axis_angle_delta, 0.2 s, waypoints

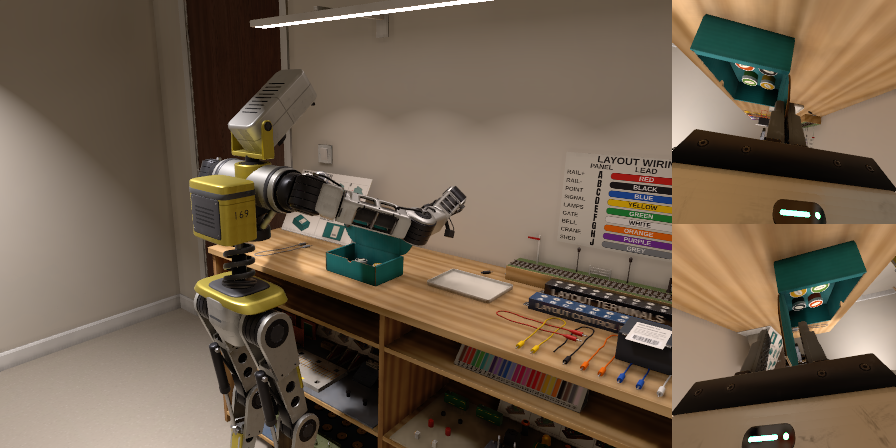R 545 -197 162, 1 72 -69, -100 -1 -2, 40. L 545 101 144, 2 -72 -70, 100 1 1, 2. Base. Camera -823 -1177 647, 69 68 -26, 70 -71 -1

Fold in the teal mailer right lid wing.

right position: 0.1 1.7 -1.6; rotation: -0.14 -0.86 -0.49 0.5
left position: 0.0 0.0 0.0; rotation: -0.42 -0.90 0.11 0.1; gripper: 0.0
